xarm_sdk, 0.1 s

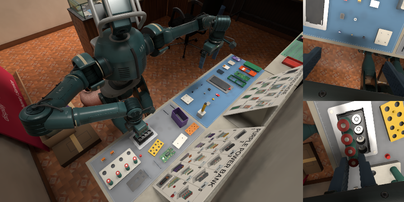R 364 -181 86, -1 0 -100, 100 1 -1, 18. L 353 335 234, 0 0 -100, 0 -100 0, 110. Base. Camera 669 -351 778, -46 40 -79, 66 75 0
right.set_servo_cartesian([363.9, -181.1, 85.6, -179.6, -0.1, 90.3])
right.set_gripper_position(142)
left.set_servo_cartesian([352.7, 335.0, 234.1, 180.0, 0.0, 0.0])
left.set_gripper_position(850)
base.move(0.0, 0.0, 0.0)

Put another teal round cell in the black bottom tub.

right.set_servo_cartesian([363.9, -181.3, 85.4, -179.6, -0.1, 90.3])
right.set_gripper_position(244)
base.move(-0.1, 0.1, 0.0)
